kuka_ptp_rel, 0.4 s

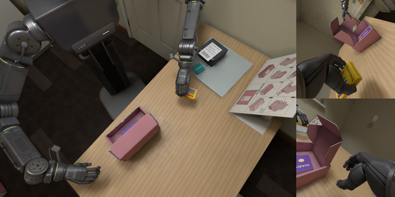R joints 20 59 -24 90 104 -49 -38, 523 -305 950, 6 37 -93, 78 56 28, 36, tips 13 15 105, 17 64 105, 3 63 105, -10 64 102, -23 66 92. L joints 40 74 -72 119 49 -19 -2, 455 223 918, 34 -4 -94, -53 82 -23, 52, tips 13 -6 104, 18 -71 105, 3 -71 106, -10 -67 102, -23 -74 92. Torso joints 794. Base. Camera 665 -51 1669, -34 14 -93, 57 82 -8

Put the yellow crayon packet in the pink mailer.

R: PTP_REL {A1 0.06, A2 -0.05, A3 -0.03, A4 -0.09, A5 -0.01, A6 -0.04, A7 -0.04}
R: GRIP(36.1)
L: PTP_REL {A1 -18.66, A2 -11.28, A3 10.64, A4 10.77, A5 -31.79, A6 -14.65, A7 21.02}
L: GRIP(37.6)
